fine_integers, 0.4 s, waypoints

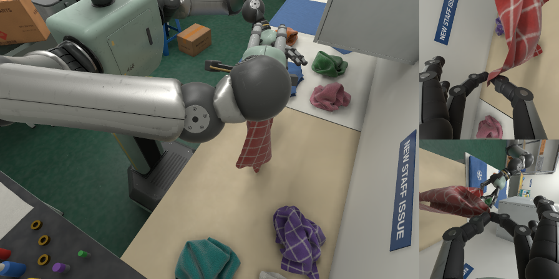R 580 -66 1291, -22 84 -50, -13 49 87, 0, tips 0 -6 142, 23 78 145, 0 6 145, -23 77 145. L 572 180 1103, 68 -50 -54, -67 -14 -72, 0, tips 0 9 146, 23 -78 145, 0 -7 147, -23 -77 145. Base. Camera 689 -464 1592, -32 49 -81, 87 49 -4
57991,-6562,129083,3335,-25947,-14950,0,0,-629,14204,2303,7816,14497,0,554,14460,-2303,7730,14513,57226,18034,110340,-17470,19224,-13988,0,0,902,14616,2303,-7793,14528,0,-697,14734,-2303,-7749,14506,0,0,0

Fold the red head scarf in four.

57239,-6745,127613,-167,-27510,-14863,20,0,1065,13285,2303,7843,14456,0,-2233,12633,-2303,7737,14506,56769,20263,112298,-16144,20519,-13117,0,0,-1754,13059,2303,-7788,14533,0,3134,12213,-2303,-7757,14499,-10,-1,1
